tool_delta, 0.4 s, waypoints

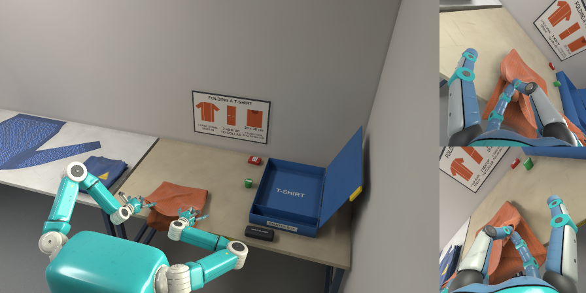R -145 1327 1290, 29 37 88, -11 93 -36, 0, tips 0 -8 121, 75 0 122, 0 2 118, -75 0 122. L -424 1326 1380, 29 38 88, 12 -92 36, 0, tips 0 7 125, 75 0 122, 0 -2 121, -75 0 122. Base. Camera 1456, 0 58 82, 100 1 0

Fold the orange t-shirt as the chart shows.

R498459518502500500500t500510493i500500500m500490493r500500500 L501541518498500500500t500468473i500500500m500532468r499500500 B500500500
